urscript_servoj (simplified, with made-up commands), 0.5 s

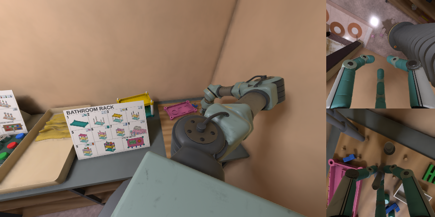R joints 89 125 -124 86 -124 53 24, 8 -787 74, -2 -35 -94, -46 83 -31, 17, tips 0 -17 146, 14 8 146, -15 8 146. L joints 110 73 -81 135 -114 132 -72, 299 324 361, 0 0 -100, 0 -100 0, 34, tips 0 25 146, 21 -12 147, -21 -12 147. Torso joints 489. Base. Head -67 43. Camera 55 -78 681, 29 -68 -68, -92 -39 0
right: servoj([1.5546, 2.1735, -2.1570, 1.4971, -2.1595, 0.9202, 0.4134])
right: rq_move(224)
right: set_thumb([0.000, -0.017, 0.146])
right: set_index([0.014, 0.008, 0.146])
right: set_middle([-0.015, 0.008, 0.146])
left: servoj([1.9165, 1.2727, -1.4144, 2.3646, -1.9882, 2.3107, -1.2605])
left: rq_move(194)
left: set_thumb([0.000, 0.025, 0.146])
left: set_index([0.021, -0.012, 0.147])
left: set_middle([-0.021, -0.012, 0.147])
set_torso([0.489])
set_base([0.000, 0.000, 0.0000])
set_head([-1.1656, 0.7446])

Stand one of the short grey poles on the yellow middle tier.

right: servoj([1.3874, 2.2211, -1.9454, 1.6590, -2.1187, 0.9617, 0.2798])
right: rq_move(251)
right: set_thumb([0.000, -0.005, 0.141])
right: set_index([-0.002, -0.001, 0.137])
right: set_middle([0.002, -0.001, 0.137])
left: servoj([1.9159, 1.2723, -1.4152, 2.3633, -1.9890, 2.3103, -1.2614])
left: set_thumb([0.000, 0.025, 0.147])
left: set_index([0.022, -0.012, 0.147])
left: set_middle([-0.022, -0.012, 0.147])
